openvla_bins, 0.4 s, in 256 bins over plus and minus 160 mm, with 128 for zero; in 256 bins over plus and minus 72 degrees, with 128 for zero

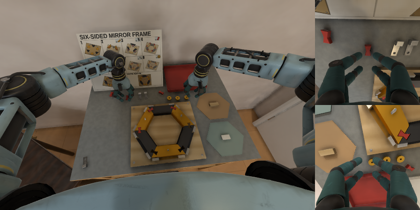R 183 -64 635, 0 53 85, -100 -5 3, 22, tips 19 -19 131, 19 19 131, -19 19 131, -19 -19 131. L -175 -44 672, 1 64 77, 99 -9 5, 22, tips 19 19 131, 19 -19 131, -19 -19 131, -19 19 131. Base. Head -5 58. Camera 586, 0 -53 -85

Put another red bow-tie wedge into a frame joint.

114 124 131 129 121 119 51 128 128 128 128 128 128 128 128 128 128 128 128 128 130 131 128 128 128 50 128 128 128 128 128 128 128 128 128 128 128 128 128 128 128 128 128
